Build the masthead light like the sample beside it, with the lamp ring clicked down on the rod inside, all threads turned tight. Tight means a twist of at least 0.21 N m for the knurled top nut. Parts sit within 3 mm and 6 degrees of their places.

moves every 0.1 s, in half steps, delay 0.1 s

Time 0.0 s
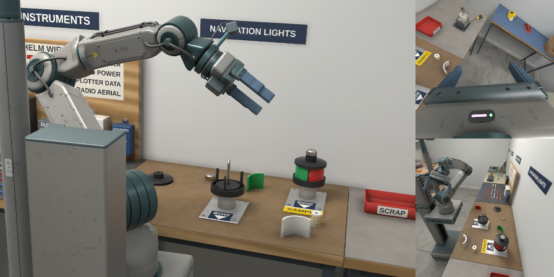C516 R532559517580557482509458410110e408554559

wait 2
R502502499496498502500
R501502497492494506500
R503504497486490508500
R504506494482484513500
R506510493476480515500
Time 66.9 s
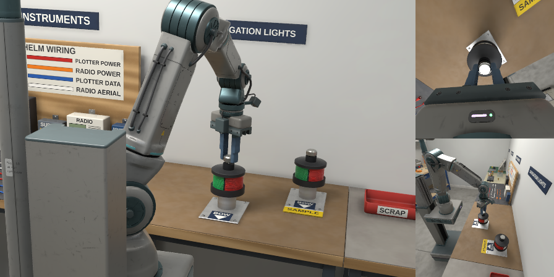C516 R517614592500600500566500425028e491518517

R500500500500604500500
R500500500500614500500
R500500500501616502500
R500500500501618502500
R500500500502618499500e491498504
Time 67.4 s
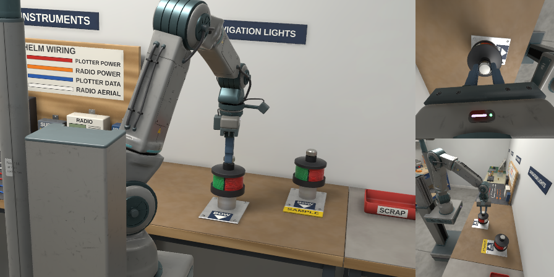C516 R517614592500600500479500402028e487517519

R499500498502618499500
R499500498503618501500
R499500498503618501500
R499500498502616499500
R499500498500616500500
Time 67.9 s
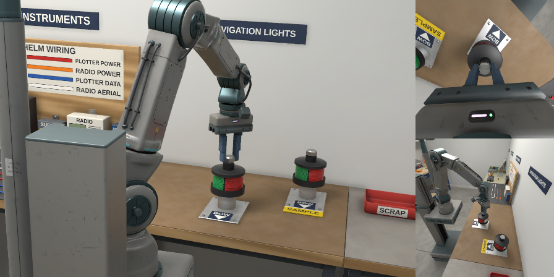C516 R518614593500600500406500467028e484516521

R499500498500618500500
R499500498502618499500
R497500499502618499500
R497500497500618500500
R497502497500616500500
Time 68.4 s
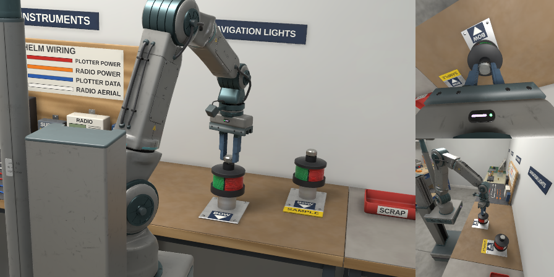C516 R518614592500600500423500563028e481516523

R497502497500616500500
R497502497501618502500
R497502499501618502500
R497502499503616501500e496500500
R497502499502616499500
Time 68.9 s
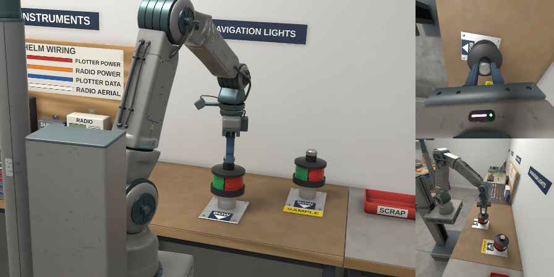C516 R518614592500600499513500599028e479516524

R497502499503614501500
R497502499503600501500
R497502499502578499500
R497502499502546499500
hold
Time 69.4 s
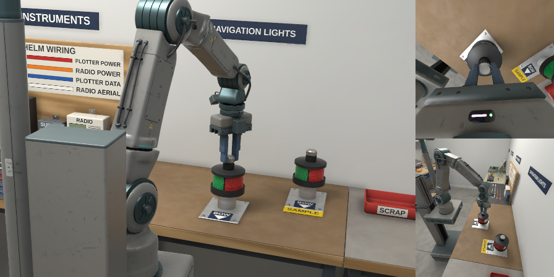C516 R518614592500600500583500556028e478516525

hold
hold
R498502501500498500513
hold
hold
R500500500502500499500
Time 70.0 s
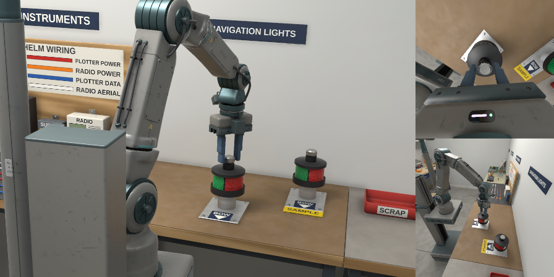C516 R517615592500600499584501554041e477516525

R500498500502486499500
R500500500500460500500
R500500500500428500500
R500500500500404500500
R499500498499388498500
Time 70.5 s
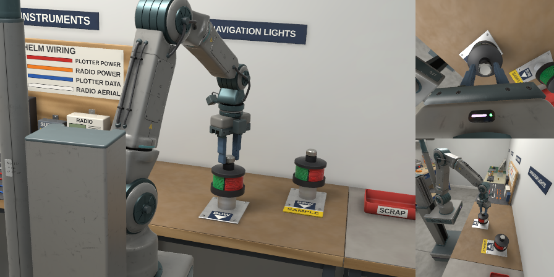C516 R517615592500600500568500573041e478516525

R499500498499384498500
R500500500498382501500
R501500502498382501500
R502500499500384500500e514502492
R500500500500384500500
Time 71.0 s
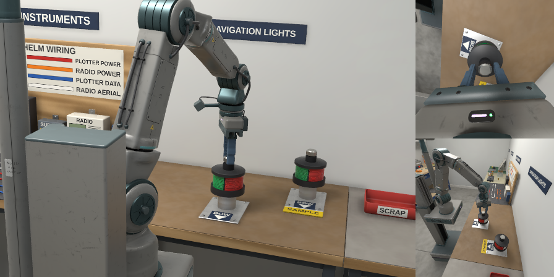C516 R517615592500600500475500597041e479516524

R499498498499384498500
R500500500497382499500
R500500500498382501500
R500500500498382501500
R500500500500384500500
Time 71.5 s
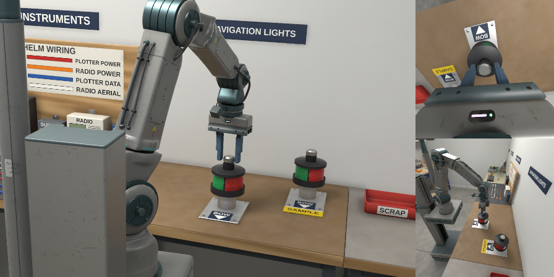C516 R517615592500600500405500530041e482516522

R500500500500384500500
R500500500500382500500
R500498500500382500500e517502490
R500498500499384498500
R502500499499384498500
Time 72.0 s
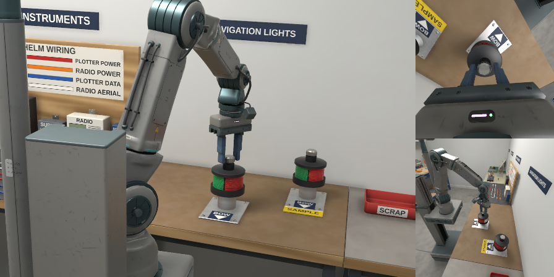C516 R517614592500600500425500434041e485517520

R500502500500382500500
R498500501500382500500
R500498500500384500500
R500500500499384498500
R500500500500392500500
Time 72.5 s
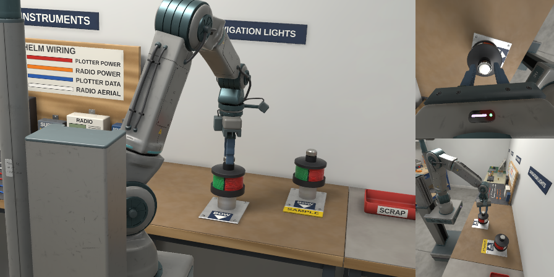C516 R517614592500600500517500401041e488517518

R500500500498410501500
R502500499500438500500
R500500500500470500500
R500500500500492500460
hold
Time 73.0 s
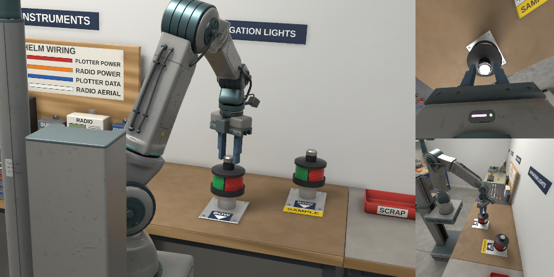C516 R517614592500600500574500433041e491518517

hold
hold
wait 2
R500500500500528500500
R500500500500558500500
R500500500500588500500e491498504
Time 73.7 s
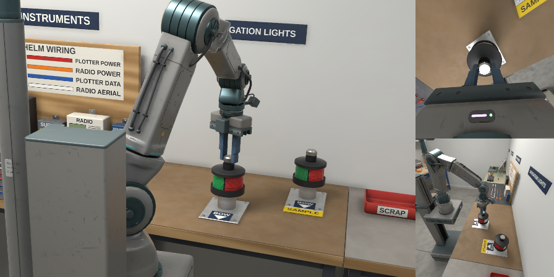C516 R517614592500600500570500429030e491518517

R500500500500604500500
R500500500500614500500
R500500500502616499500
R500500500502618499500
R500500500502618499500
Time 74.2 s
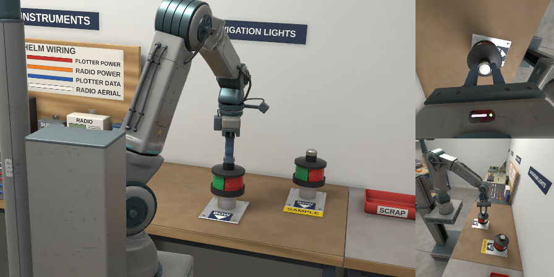C516 R517614592500600500489500401030e488517519

R499500498503618501500
R499500498503616501500
R499500498502616499500
R499502498500618500500
R499502498500618500500
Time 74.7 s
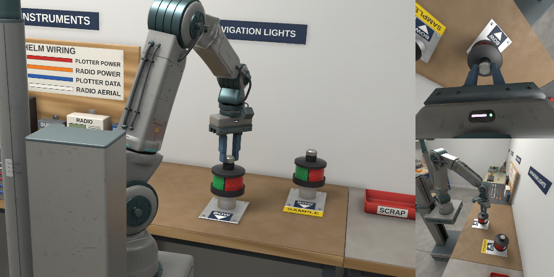C516 R517614593500600500410500457030e484517521

R498502496500618500500
R498502496500618500500
R498502496500618500500
R497502497500616500500
R497502497500616500500e496498502
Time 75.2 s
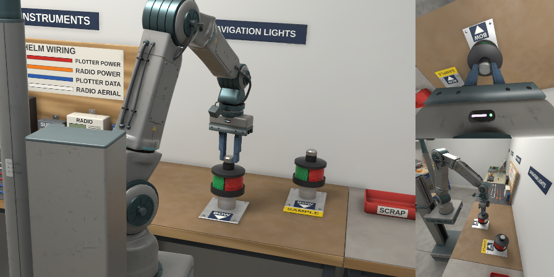C516 R518614593500600500417500555030e481516523

R497502497500616500500
R497502497501618502500
R497502497501618502500
R495502498503618501500
R496502500503616501500
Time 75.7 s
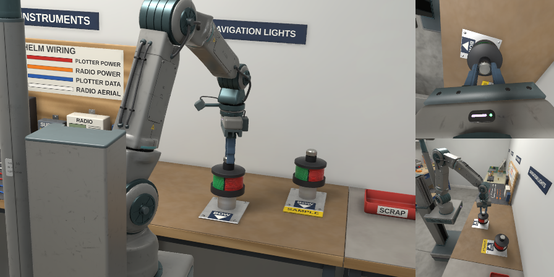C516 R518615592500600500503500600030e479516524

R496502500503614501500
R496502500501598502500
R496502500501578502500
R496502502500546500500
hold
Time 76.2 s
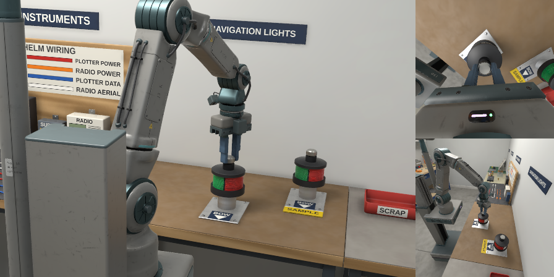C516 R518615592500600500580500560030e477516525

hold
hold
R498502501502498499512
hold
hold
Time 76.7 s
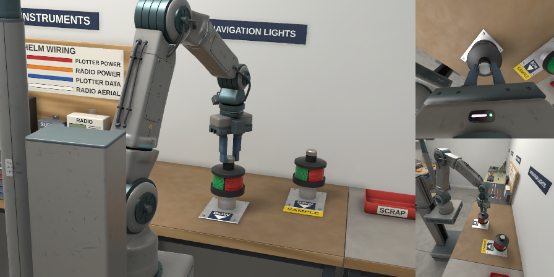C516 R518615592500600500585500553042e477516525

hold
R500500500500486500500
R498500501498460501500
R500500500498428501500
R500500500500402500500
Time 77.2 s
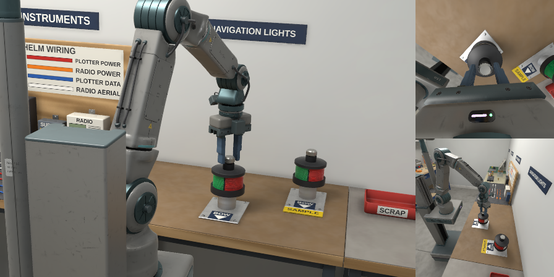C516 R517615592500600500578500563042e477516525

R500500500500390500500
R499500498500384500500
R500500500498382501500e514502492
R500500500498382501500
R500500500500384500500
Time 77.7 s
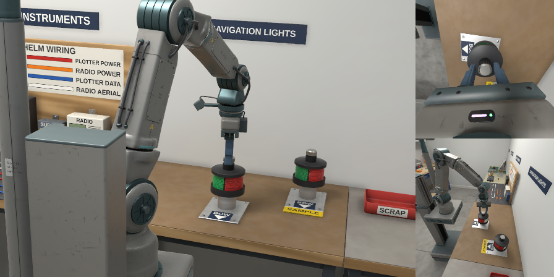C516 R517615592500600500495500600042e479516524

R500500500500384500500
R500498500499384498500
R500500500499382498500
R500500500500382500500
R500500500498382501500
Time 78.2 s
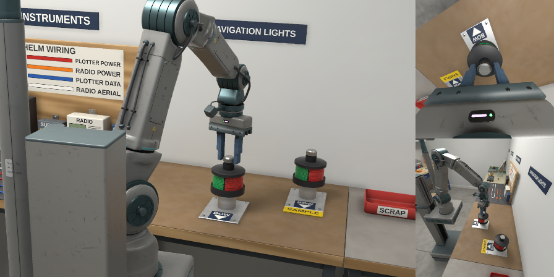C516 R517615592500600500413500549042e481516522

R502500499497384499500
R500500500499384498500
R500498500500382500500e515500489
R500498500500382500500
R502500499500384500500
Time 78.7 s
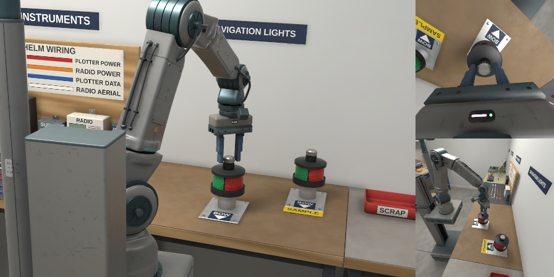C516 R517615592500600500413500451042e484517521

R498500501500384500500
R498500501497382499500
R500500500499382498500
R500500500500384500500
R500500500500384500500e523504488
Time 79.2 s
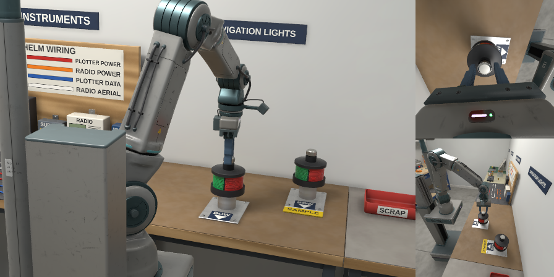C516 R517615592500600500497500400042e488517519

R500500500500392500500
R502500499500410500500
R500500500500438500500
R500500500500470500500
R500500500500492500460
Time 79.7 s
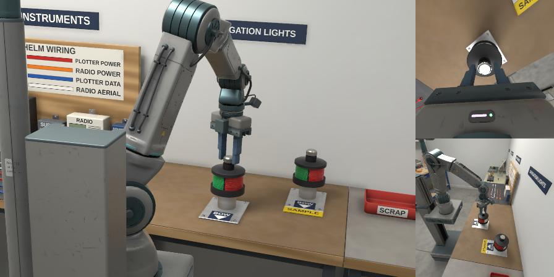C516 R517615592500600500572500430042e492518517

hold
hold
hold
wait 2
R500500500500528500500
R500500500500558500500
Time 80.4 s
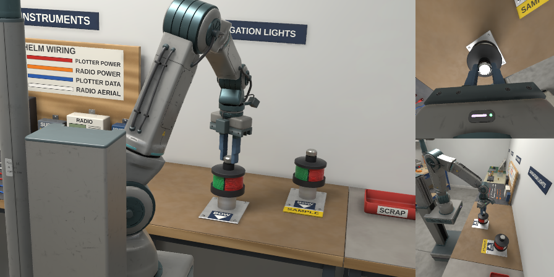C516 R517615592500600500574500433029e492518517

R500500500500588500500
R500500500500604500500
R500500500500614500500
R500500500500616500500
R500500500502618499500
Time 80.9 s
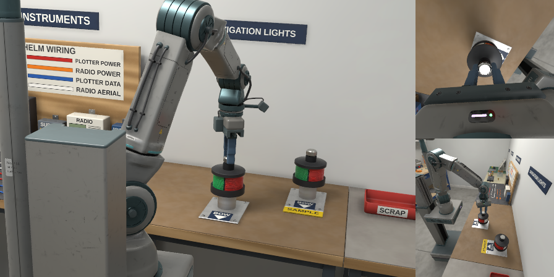C516 R517615592500600500510500400029e488517519

R499500498502618499500
R499500498502618499500
R499500498502616499500
R499500498502616499500
R499500498502618499500
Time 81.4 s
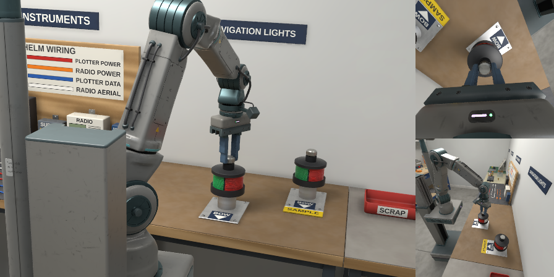C516 R517615592500600500420500440029e485517521

R499500498502618499500
R499500498500618500500
R499500498500616500500e496500502
R497500499500616500500
R497500499500616500500
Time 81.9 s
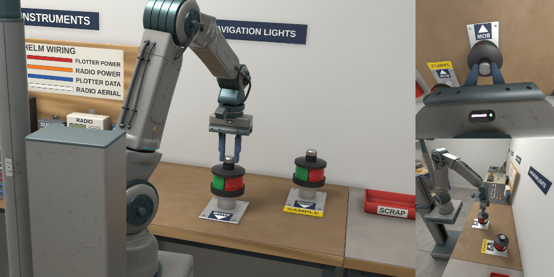C516 R518615592500600500407500537029e482516523

R497502499502618499500
R497502499503618501500
R497502499503618501500
R497502499501616502500
R497502499501616502500
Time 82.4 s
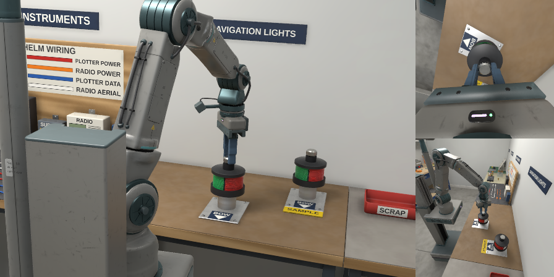C516 R518615592500600500483500599029e480516524

R497502499503618501500
R497502499503614501500
R497502499502600499500
R497502499502578499500
R497502499500546500500
